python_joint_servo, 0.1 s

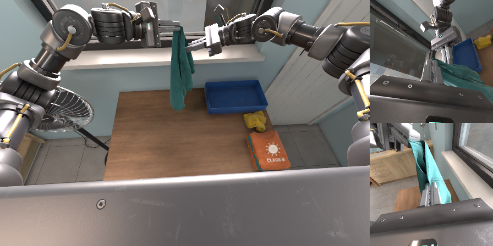R joints 83 32 -92 76 -23 37 66, 651 -48 484, 7 94 -35, 100 -5 4, 2. L joints 65 27 -49 101 -46 -14 14, 637 -2 574, 47 -84 -27, -51 0 -86, 3. Torso joints 937. Base. Camera 115 -4 855, 48 -3 -88, -6 -100 0
right.servo_j([1.455, 0.554, -1.603, 1.330, -0.396, 0.639, 1.144])
right.gripper.move(0.002)
left.servo_j([1.140, 0.467, -0.852, 1.768, -0.797, -0.244, 0.236])
left.gripper.move(0.003)
torso.move(0.937)
base.move(0.000, 0.000, 0.000)

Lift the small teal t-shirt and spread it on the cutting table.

right.servo_j([1.517, 0.561, -1.664, 1.334, -0.414, 0.644, 1.163])
right.gripper.move(0.000)
left.servo_j([1.131, 0.469, -0.853, 1.770, -0.790, -0.246, 0.229])
left.gripper.move(0.001)
torso.move(0.941)
